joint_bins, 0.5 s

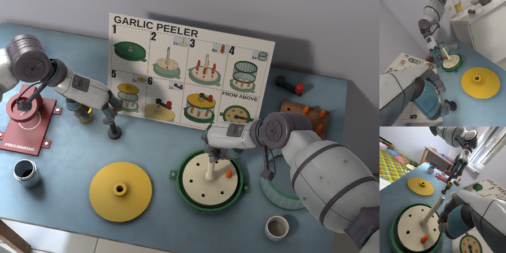R joints 57 64 -69 103 102 -45 -57, 566 -255 94, 2 8 -100, 23 97 9, 0, tips 22 52 151, 30 64 152, 5 72 155. L joints 60 43 -60 104 82 -64 -38, 593 66 155, 0 -1 -100, -7 100 -1, 32, tips 22 -32 153, 30 -84 154, 6 -85 154. Torso joints 543. Camera 33 -260 1387, 42 7 -91, 16 -99 0

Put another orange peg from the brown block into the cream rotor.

123 124 129 122 132 128 117 0 128 125 129 128 130 129 128 128 128 128 128 128 128 128 128 128 69 128 128 128 128 128 128 128 128 128 128
